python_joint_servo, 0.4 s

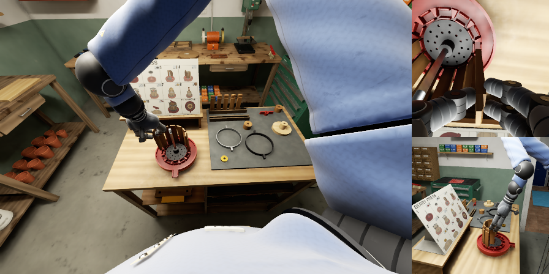R joints 123 0 -111 124 -66 -3 126, 588 144 1067, 38 0 -93, 8 100 4, 7, tips 0 -15 176, 15 14 178, -15 15 178. Torso joints 728. Base. Head -10 50. Camera 133 -17 1539, 63 -12 -77, -18 -98 0
arm.servo_j([2.145, 0.002, -1.944, 2.164, -1.160, -0.049, 2.206])
arm.gripper.move(0.007)
arm.move_thumb(0.000, -0.015, 0.176)
arm.move_index(0.015, 0.014, 0.178)
arm.move_middle(-0.015, 0.015, 0.178)
torso.move(0.728)
base.move(0.000, 0.000, 0.000)
head.move(-0.182, 0.870)

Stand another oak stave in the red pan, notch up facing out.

arm.servo_j([2.117, -0.001, -1.964, 2.175, -1.158, -0.089, 2.216])
arm.gripper.move(0.000)
arm.move_thumb(0.000, -0.004, 0.172)
arm.move_index(0.015, 0.004, 0.175)
arm.move_middle(-0.015, 0.006, 0.174)
